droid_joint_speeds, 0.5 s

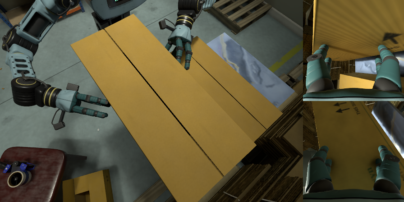R joints -14 60 29 107 -61 54 -38, 512 -353 1110, 70 67 -26, -35 1 -94, 112, tips 19 -66 131, 19 66 131, -19 66 131, -19 -66 131. L joints 58 29 -56 116 49 -55 51, 515 -72 1117, 53 -73 -43, -62 1 -78, 112, tips 18 65 131, 19 -66 131, -19 -66 131, -19 66 131. Torso joints 718. Camera 721 -338 1573, -28 25 -93, 60 80 3

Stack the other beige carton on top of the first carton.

[1.00, 0.17, -1.15, 0.06, -0.15, -0.37, 0.33, 0.00, 0.000, 0.000, 0.000, 0.000, 0.000, 0.000, 0.000, 0.000, 0.000, 0.000, 0.001, 0.002, -0.05, 0.47, 0.29, -0.02, 0.63, 0.12, -0.47, 0.10, 0.001, 0.002, -0.001, 0.000, -0.003, 0.001, 0.000, 0.000, 0.000, 0.000, 0.000, 0.000, 0.000]
